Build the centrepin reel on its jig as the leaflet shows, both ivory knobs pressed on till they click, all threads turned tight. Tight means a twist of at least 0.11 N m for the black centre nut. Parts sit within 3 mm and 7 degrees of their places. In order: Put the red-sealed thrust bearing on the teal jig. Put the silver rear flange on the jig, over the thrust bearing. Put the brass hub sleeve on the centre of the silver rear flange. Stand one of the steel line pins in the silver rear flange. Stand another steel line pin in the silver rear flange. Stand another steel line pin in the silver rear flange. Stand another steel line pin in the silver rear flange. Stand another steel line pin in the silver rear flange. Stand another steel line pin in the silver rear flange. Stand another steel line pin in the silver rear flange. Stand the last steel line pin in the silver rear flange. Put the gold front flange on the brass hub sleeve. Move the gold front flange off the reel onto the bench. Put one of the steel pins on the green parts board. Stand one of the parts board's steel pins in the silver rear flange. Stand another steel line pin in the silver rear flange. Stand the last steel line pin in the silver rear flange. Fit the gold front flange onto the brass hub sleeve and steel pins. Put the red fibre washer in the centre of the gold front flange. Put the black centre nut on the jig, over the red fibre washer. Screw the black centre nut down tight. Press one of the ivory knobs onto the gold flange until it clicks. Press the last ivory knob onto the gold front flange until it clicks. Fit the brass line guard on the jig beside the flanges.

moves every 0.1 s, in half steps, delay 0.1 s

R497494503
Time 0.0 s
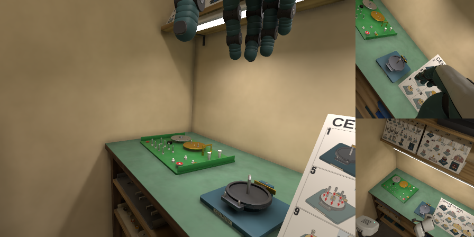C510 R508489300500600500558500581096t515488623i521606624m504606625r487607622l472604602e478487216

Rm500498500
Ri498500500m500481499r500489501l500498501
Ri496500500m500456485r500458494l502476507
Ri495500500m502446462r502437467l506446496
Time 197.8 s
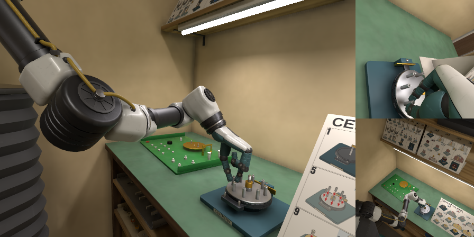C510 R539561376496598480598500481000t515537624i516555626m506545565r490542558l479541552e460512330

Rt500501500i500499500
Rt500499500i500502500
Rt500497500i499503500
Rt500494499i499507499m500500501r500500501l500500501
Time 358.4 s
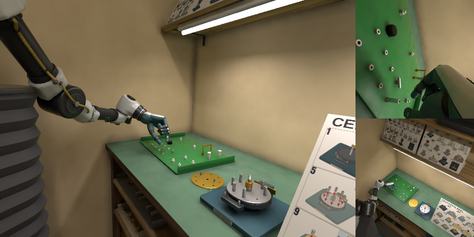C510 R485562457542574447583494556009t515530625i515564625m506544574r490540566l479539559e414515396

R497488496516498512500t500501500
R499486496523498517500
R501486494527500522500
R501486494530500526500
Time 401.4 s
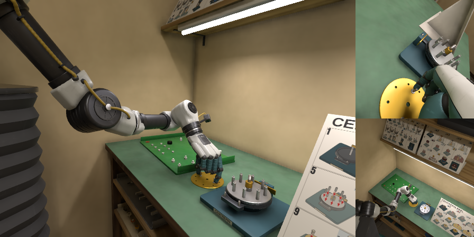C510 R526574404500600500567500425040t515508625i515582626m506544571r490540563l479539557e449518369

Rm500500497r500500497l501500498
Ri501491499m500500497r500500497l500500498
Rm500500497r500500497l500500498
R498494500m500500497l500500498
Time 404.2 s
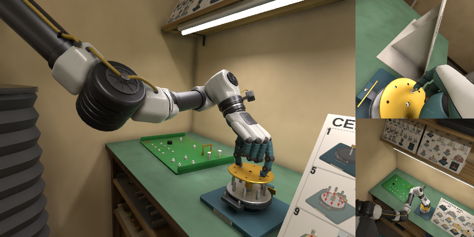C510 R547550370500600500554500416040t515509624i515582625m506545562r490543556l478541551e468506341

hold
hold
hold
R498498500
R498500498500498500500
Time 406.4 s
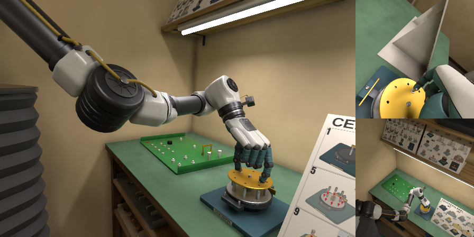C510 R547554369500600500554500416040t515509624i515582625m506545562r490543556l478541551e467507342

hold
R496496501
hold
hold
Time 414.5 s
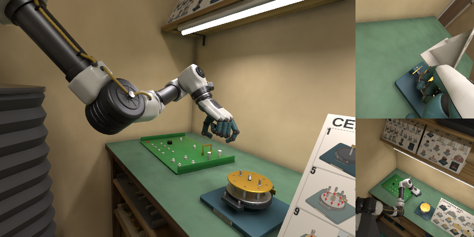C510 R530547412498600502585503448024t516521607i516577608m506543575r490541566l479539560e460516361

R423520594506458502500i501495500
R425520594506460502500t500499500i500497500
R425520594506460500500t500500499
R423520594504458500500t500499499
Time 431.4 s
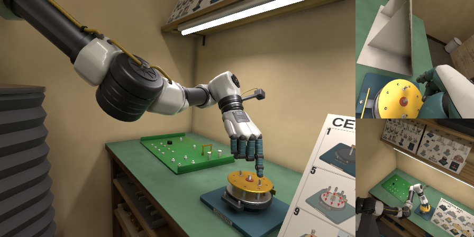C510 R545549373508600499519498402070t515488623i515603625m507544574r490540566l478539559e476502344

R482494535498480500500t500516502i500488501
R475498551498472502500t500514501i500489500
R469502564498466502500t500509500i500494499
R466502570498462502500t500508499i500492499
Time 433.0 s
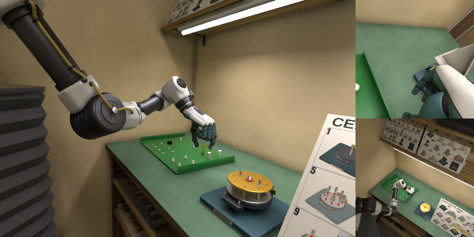C510 R522554424504600499592496462021t515522625i515572626m507544574r490540566l478539559e450521369

R466506572498458500500
R466506572500460500500
R466504572500460500500
R466504572500460502500
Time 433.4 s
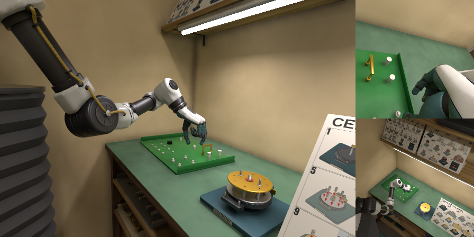C510 R516555438503600499599497489021t515522625i515572626m507544574r490540566l478539559e444522375

R464504572500458502500
R464506570500460502500
R466504570500460500500
R466504572500460500500
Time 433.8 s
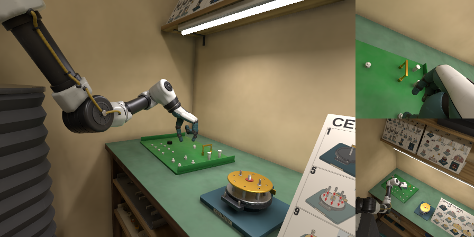C510 R509557452502600499599498516021t515522625i515572626m507544574r490540566l478539559e439522382

R464504572500458502500
R466504572500460502500
R466506570500460502500
R466504570502460500500
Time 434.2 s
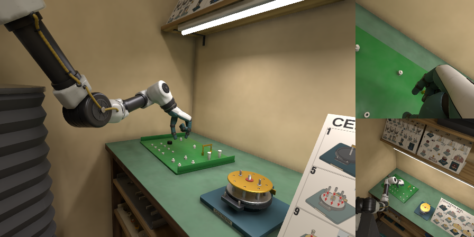C510 R503559466501600499590499543021t515522625i515572626m507544574r490540566l478539559e436520389

R464504572502460502500
R466504572502460502500
R464506572500458502500
R466508570500458500500
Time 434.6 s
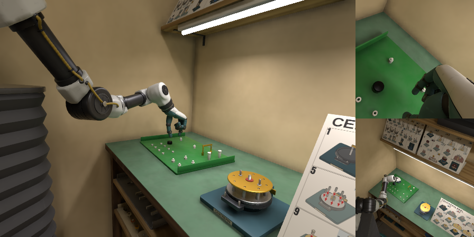C510 R496560481500600499575500566021t515522625i515572626m507544574r490540566l478539559e435515397

R467512566502462500500
R471516558502468502500
R480518535502480502500
R491518517
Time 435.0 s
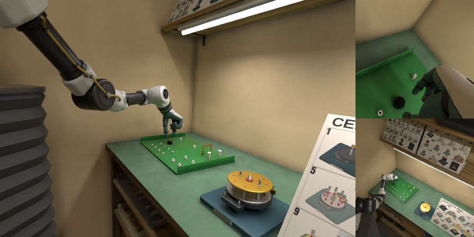C510 R491564492500600500559500581021t515522625i515572626m507544574r490540566l478539559e435509404

R496514502500498500500
R498506498
R498500498
hold
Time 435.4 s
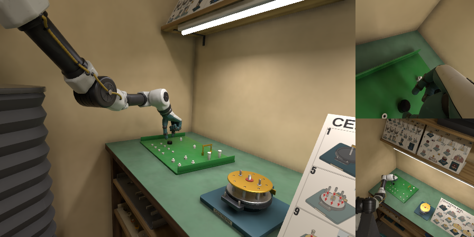C510 R491566492500600500558501581021t515522625i515572626m507544574r490540566l478539559e435509405

hold
hold
R498502498
R500510498502500498500
R500520500
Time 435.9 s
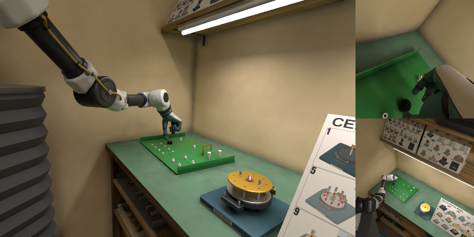C510 R491568492500600500558500581021t515522625i515572626m507544574r490540566l478539559e435509405

R500524500
R498522500
R498516498
R498506498
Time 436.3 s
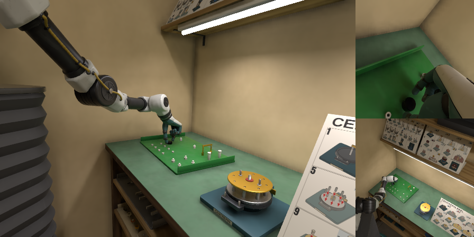C510 R491573492500600500558500581021t515522625i515572626m507544574r490540566l478539559e436508406

hold
hold
Rt500505500i500494500
hold
Rt500505500i500494500
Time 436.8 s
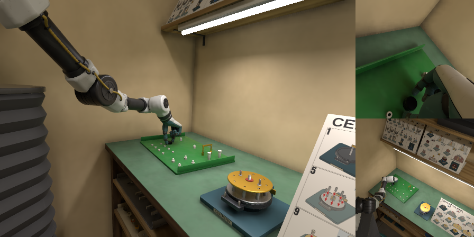C510 R492573492500600500558499581015t515525625i515567626m507544574r490540566l478539559e436508406

Rt500505500i500494500
Rt499505500i500494500
Rt500502499i500497499
Rt500506498i501493498m500500499r500500499l501500499
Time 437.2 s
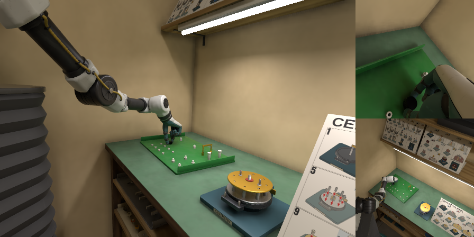C510 R492573492500600500558499581011t515528625i515564626m507544574r490540566l478539559e436508406

Rt501510497i502489496m500500497r500500497l501500497
Rt501512497i502489497
Rt501513497i501488497m500500497r500500497l501500497
Ri501489497m500500497r500500497
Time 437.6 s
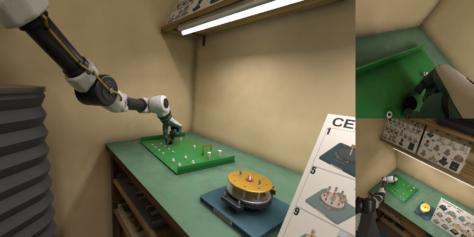C510 R492573492500600500558500581010t515528624i516563626m507544571r490540562l479539556e436508406

Rm500500497l500500498
Rt501512497i502488496m500500497r500500497l500500498
hold
R498490500m500500497r500501497l500501498
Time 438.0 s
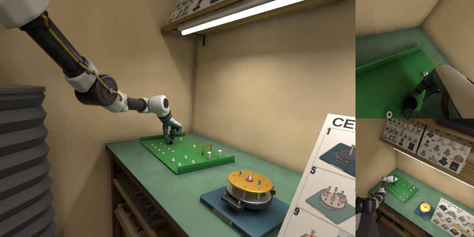C510 R492573492500600500558500581010t515528624i515563625m507544567r490540559l479539554e436508406

R498480500
R496462498m500500497r500501498l500501498
R496444498
R496430498
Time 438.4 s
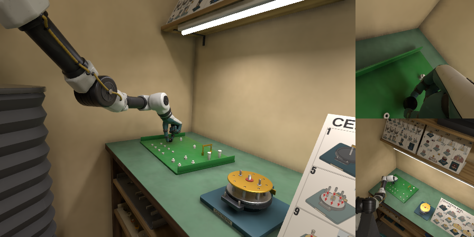C510 R491567493501600501558499581010t515529624i515563625m507544564r490541557l478541551e435509405

R498426498m500501499r500501499l500501499
R498434498
R498448498
R498468498
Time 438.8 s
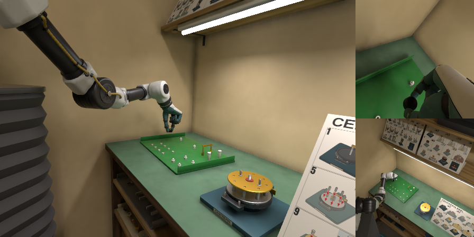C510 R491555492500600501558499581010t515528624i515563625m507545563r490542556l478542551e435510404

R498484500
hold
hold
hold
B500500499
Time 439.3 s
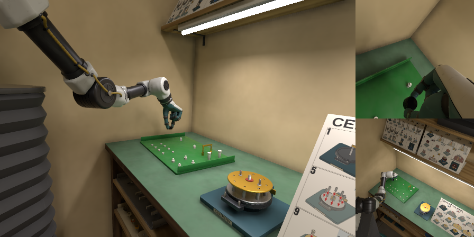C510 R491554493500600500558500581010t515529624i515563625m507545563r490542556l478542551e435509404

B502498491
B506495475
R500496498 B511491458
B514487444
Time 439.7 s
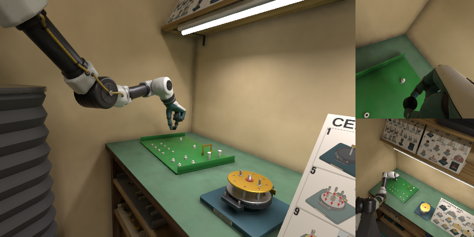C510 R501553485501600500564499577010t515529624i515563625m507545563r490542556l478542551e440509401

B517484435
B517484431
B517484432
B515486439
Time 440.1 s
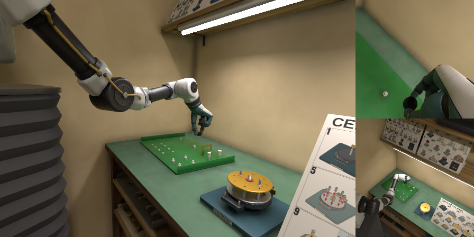C510 R532554462500600500577500564010t515529624i515563625m507545563r490542556l478542551e455509391

B512489451
B507493468
B503497486
hold
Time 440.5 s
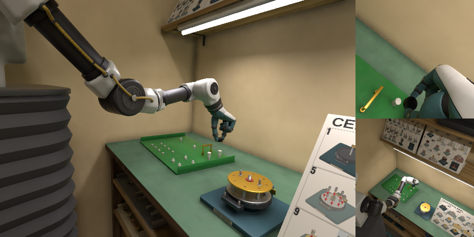C510 R545554447500600500583500556010t515529624i515562625m507545563r490542556l478542551e461510384

hold
hold
hold
hold
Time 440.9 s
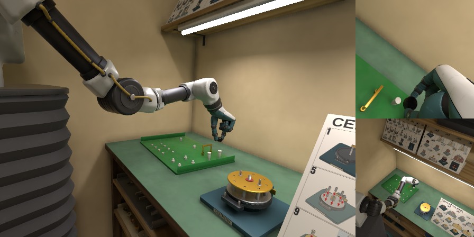C510 R544553447500600500583499556010t515529624i515562625m507545563r490542556l478542551e461509384

hold
hold
hold
hold
hold
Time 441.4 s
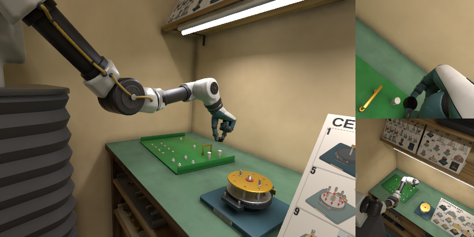C510 R544554447500600500583499556010t515529624i515562625m507545563r490542556l478542551e461509384

E502500
E517499
E546497
E581494
E613492
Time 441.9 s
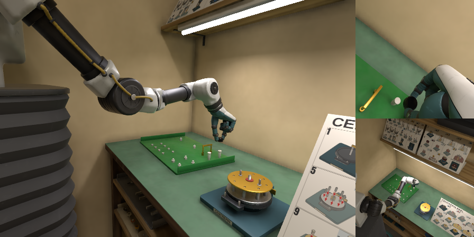C510 R544554447500600500583500556010t515529624i515562625m507545563r490542556l478542551e461509384

E633490
Rt502512496i501490497r499501500 E638490
E626491
E600493
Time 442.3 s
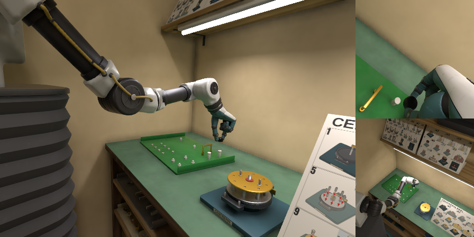C510 R544554447500600500583500556009t516530624i515562625m507545563r490543556l478542551e461509384

E564495
hold
hold
hold
